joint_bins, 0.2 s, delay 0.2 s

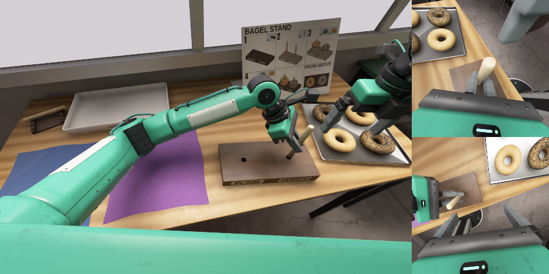R joints 103 73 -85 129 -76 101 -123, 416 -335 215, 0 1 -100, 0 -100 -1, 110. L joints 61 -2 -68 91 82 -72 -31, 437 -261 106, -28 -65 -71, -92 40 0, 15. Torso joints 557. Base. Camera 129 0 540, 60 3 -80, 4 -100 0

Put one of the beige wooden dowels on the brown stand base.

128 128 128 128 128 128 128 255 127 128 127 127 127 129 127 0 128 128 128 128
